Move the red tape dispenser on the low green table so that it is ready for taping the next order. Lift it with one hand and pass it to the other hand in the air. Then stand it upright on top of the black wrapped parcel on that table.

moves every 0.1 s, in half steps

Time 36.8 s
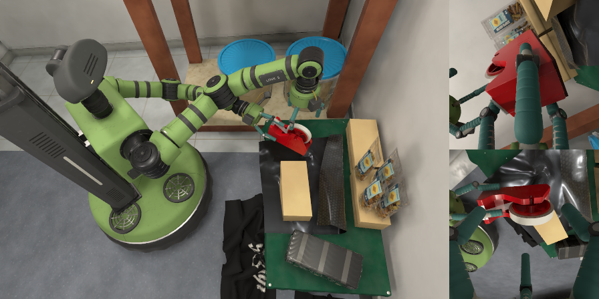C558 R543677386500600500600500493102e479648394 L529703392581519444485598511066e417696450

hold
hold
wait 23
R501520498503500503500
R501542496506500507500e505506498
R502568494508502512500e503506497
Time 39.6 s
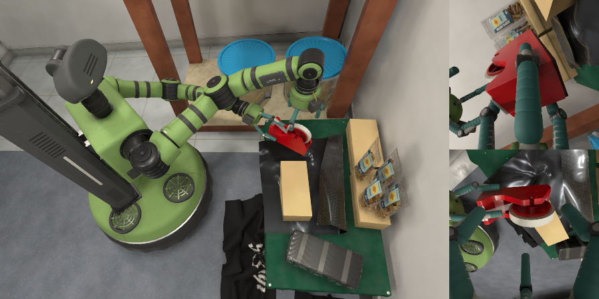C558 R543679386499600501600501493102e480649394 L529703392581519444485598511066e417697450

R500580494508502512500e500502500
R499582497e500506504
R498580499504500506500e493514508
R497572503e494526510
R497564501
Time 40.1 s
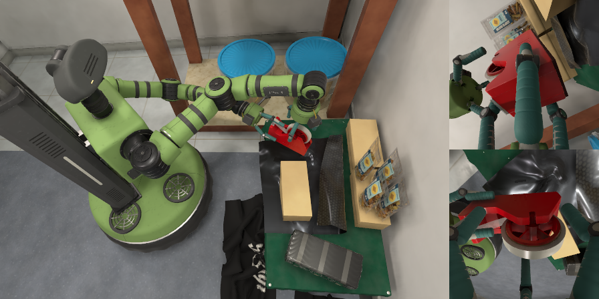C558 R543695385492600506599508492102e480651394 L529703392581519444485598511066e417697450

R499552502
R500540500
R499524502
hold
hold
